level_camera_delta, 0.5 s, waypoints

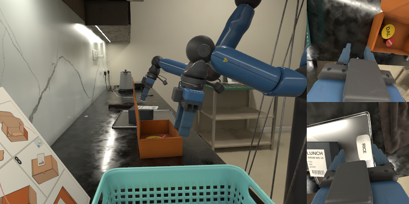R -64 198 1233, -40 92 -1, -1 0 100, 82. L 79 186 579, -20 98 8, -11 -10 99, 44. Base. Camera 1167, 0 18 98, 100 1 0

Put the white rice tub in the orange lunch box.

R497510521501501500500 L500500500 B500500500
